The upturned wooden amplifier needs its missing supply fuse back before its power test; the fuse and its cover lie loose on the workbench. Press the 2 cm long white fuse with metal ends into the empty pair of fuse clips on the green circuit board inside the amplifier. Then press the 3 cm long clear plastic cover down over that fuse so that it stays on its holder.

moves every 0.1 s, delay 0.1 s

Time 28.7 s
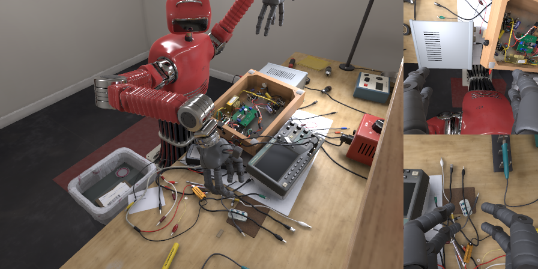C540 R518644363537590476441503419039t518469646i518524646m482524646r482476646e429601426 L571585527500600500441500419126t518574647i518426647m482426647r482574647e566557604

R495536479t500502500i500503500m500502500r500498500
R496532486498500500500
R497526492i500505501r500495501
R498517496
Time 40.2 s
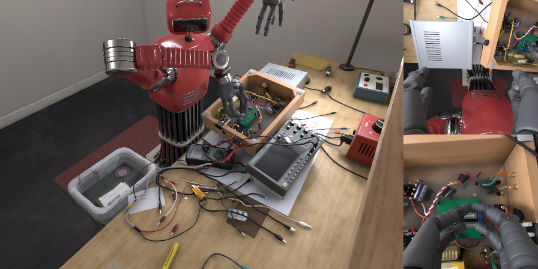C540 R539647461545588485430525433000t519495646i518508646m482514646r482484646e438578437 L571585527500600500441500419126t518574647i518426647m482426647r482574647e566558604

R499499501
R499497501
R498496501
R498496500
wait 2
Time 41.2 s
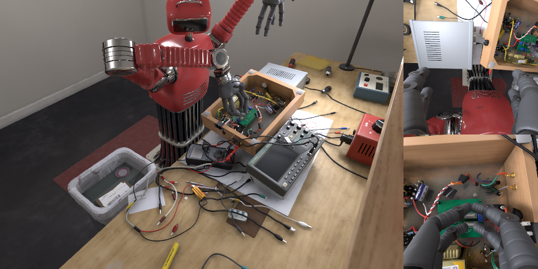C540 R538646461545588485430525433000t519495646i518508646m482511645r482488645e437577438 L571585527500600500441500419126t518574647i518426647m482426647r482574647e566558604

Rt500486500i500512501m500507501r500494501
Rm500507500r500494500
Ri500505500m500506500
Rt500499500m500503500
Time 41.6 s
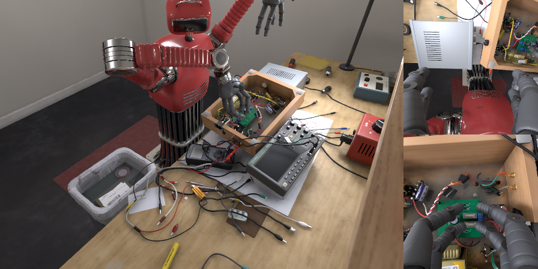C540 R538646461545588485430525433021t518481647i518518647m482516647r482483647e437577438 L571585527500600500441500419126t518574647i518426647m482426647r482574647e566558604

R499498500
R498496500i500499500r500499500
R498492499t500501500
R498487498
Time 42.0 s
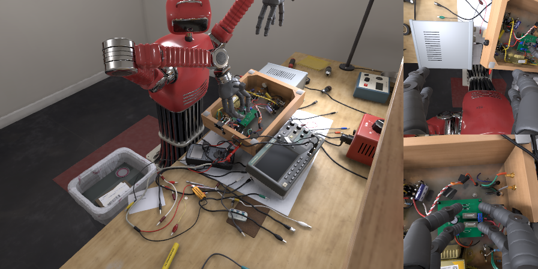C540 R538646461545588485430525433024t518480646i518520647m482519647r482482647e437577438 L571585527500600500441500419126t518574647i518426647m482426647r482574647e566558604

R497482498
R495474496
R494466494t500498500i500502500m500502500r500498500
R494459493t500495500i500505500m500505500r500494500
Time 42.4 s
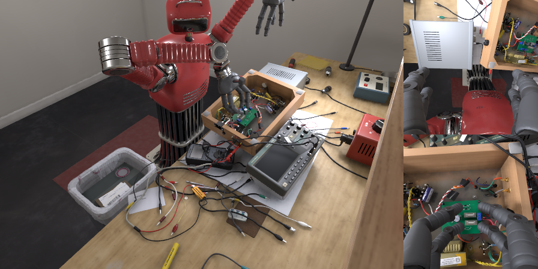C540 R537639459545588485430525433022t518481646i518519647m482519647r482481647e434577439 L571586527500600500441500419126t518574647i518426647m482426647r482574647e566558604

R494458493t500491500i500509500m500509500r500491500e494497503
R494460494t500491500i500510500m500510500r500490500e496497503
R495467495m500507500e499496503
R496475496e501497503
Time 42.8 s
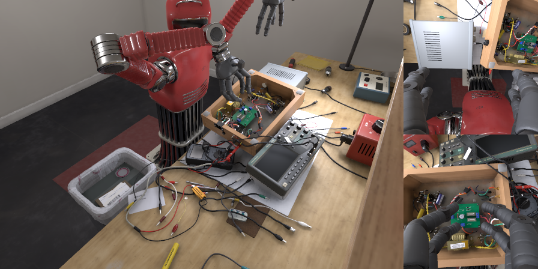C540 R535622456545588486430525433038t518473646i518527647m482527647r482473647e429575440 L571585527500600500441500419126t518574647i518426647m482426647r482574647e566557604

R497483498
R498491499
hold
hold
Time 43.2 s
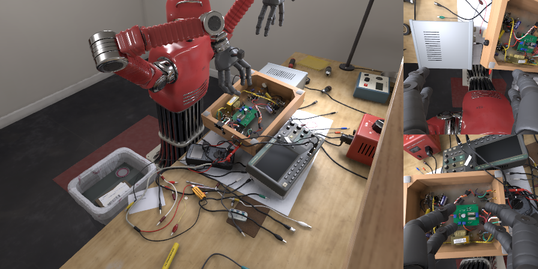C540 R534614455545588486430525433045t518470646i518531647m482530647r482469647e428575442 L571586527500600500441500419126t518574647i518426647m482426647r482574647e566558604

R500499501
hold
hold
hold
